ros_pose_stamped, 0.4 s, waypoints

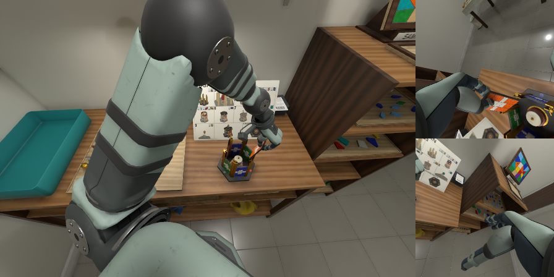R 404 -253 421, 1 0 -100, 100 0 1, 81, tips 13 -10 103, 18 89 104, 3 90 105, -11 90 102. L 482 47 230, 10 19 -98, -22 96 16, 0, tips 11 -32 104, 20 -44 105, 8 -46 106, -8 -36 47. Base. Head 33 53. Camera 116 39 684, 51 33 -80, 55 -84 0
right_pose: {position: {x: 0.4038, y: -0.2534, z: 0.4215}, orientation: {x: 0.707, y: 0.707, z: 0.003, w: 0.002}}
right_gripper: {position: 0.0806}
right_thumb: {thumb_x: 0.0125, thumb_y: -0.0103, thumb_z: 0.1033}
right_index: {index_x: 0.0178, index_y: 0.0890, index_z: 0.1043}
right_middle: {middle_x: 0.0033, middle_y: 0.0896, middle_z: 0.1053}
right_ring: {ring_x: -0.0106, ring_y: 0.0899, ring_z: 0.1022}
left_pose: {position: {x: 0.4821, y: 0.0468, z: 0.2297}, orientation: {x: -0.106, y: 0.989, z: 0.088, w: 0.061}}
left_gripper: {position: 0.0002}
left_thumb: {thumb_x: 0.0112, thumb_y: -0.0319, thumb_z: 0.1038}
left_index: {index_x: 0.0197, index_y: -0.0437, index_z: 0.1049}
left_middle: {middle_x: 0.0080, middle_y: -0.0456, middle_z: 0.1061}
left_ring: {ring_x: -0.0083, ring_y: -0.0358, ring_z: 0.0472}
base: {forward: 0.0000, left: 0.0000, turn_left: 0.000}
head: {pan: 0.578, tilt: 0.920}

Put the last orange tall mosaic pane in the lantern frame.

right_pose: {position: {x: 0.4040, y: -0.2530, z: 0.4217}, orientation: {x: 0.707, y: 0.707, z: 0.002, w: 0.003}}
left_pose: {position: {x: 0.4831, y: 0.0385, z: 0.2238}, orientation: {x: -0.129, y: 0.985, z: 0.080, w: 0.078}}
left_gripper: {position: 0.0000}
left_thumb: {thumb_x: 0.0152, thumb_y: -0.0519, thumb_z: 0.0948}
left_index: {index_x: 0.0177, index_y: -0.0357, index_z: 0.1009}
left_middle: {middle_x: 0.0047, middle_y: -0.0331, middle_z: 0.0994}
left_ring: {ring_x: -0.0083, ring_y: -0.0359, ring_z: 0.0473}
